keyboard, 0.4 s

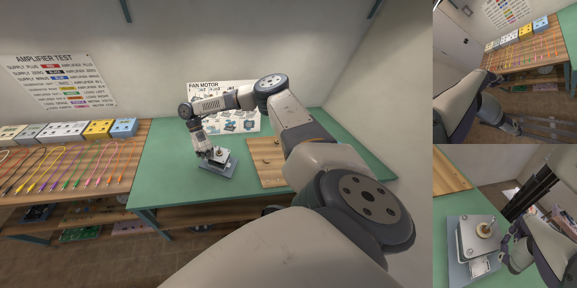R -34 524 411, 9 99 -5, 43 -9 -90, 0, tips 17 36 106, 20 51 106, 7 45 64, -10 42 57, -22 42 52. L -518 224 -49, 0 100 0, 59 0 -81, 96, tips 15 12 123, 21 -106 124, 4 -106 125, -13 -107 122, -28 -104 102. Base. Camera 610, 0 73 69, 100 0 0

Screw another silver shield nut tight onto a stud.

R> a2 w3 e48
